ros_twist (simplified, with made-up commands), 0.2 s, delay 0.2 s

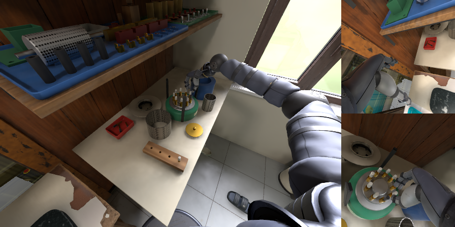R 686 -271 180, 7 4 -100, 91 41 8, 22, tips 15 28 125, 24 66 125, 7 65 126, -10 41 66, -21 39 60. L 300 399 432, 0 0 -100, -100 0 0, 96, tips 15 12 123, 21 -106 124, 4 -106 125, -13 -107 122, -28 -104 102. Base. Head -13 46. Camera 129 -19 590, 68 -16 -72, -23 -97 0

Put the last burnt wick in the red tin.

right_twist: {linear: {x: -0.021, y: -0.001, z: -0.026}, angular: {x: -0.01, y: 0.03, z: 0.40}}
right_gripper: {position: 0.022}
right_thumb: {thumb_x: 0.000, thumb_y: 0.000, thumb_z: 0.000}
right_index: {index_x: 0.000, index_y: 0.000, index_z: 0.000}
right_middle: {middle_x: 0.000, middle_y: 0.000, middle_z: 0.000}
right_ring: {ring_x: 0.000, ring_y: 0.000, ring_z: 0.000}
right_little: {little_x: 0.000, little_y: 0.000, little_z: 0.000}
left_twist: {linear: {x: 0.000, y: 0.000, z: 0.000}, angular: {x: 0.00, y: 0.00, z: 0.00}}
left_gripper: {position: 0.096}
left_thumb: {thumb_x: 0.000, thumb_y: 0.000, thumb_z: 0.000}
left_index: {index_x: 0.000, index_y: 0.000, index_z: 0.000}
left_middle: {middle_x: 0.000, middle_y: 0.000, middle_z: 0.000}
left_ring: {ring_x: 0.000, ring_y: 0.000, ring_z: 0.000}
left_little: {little_x: 0.000, little_y: 0.000, little_z: 0.000}
cmd_vel: {linear: {x: 0.000, y: 0.000}, angular: {z: 0.00}}
head: {pan: 0.00, tilt: 0.00}
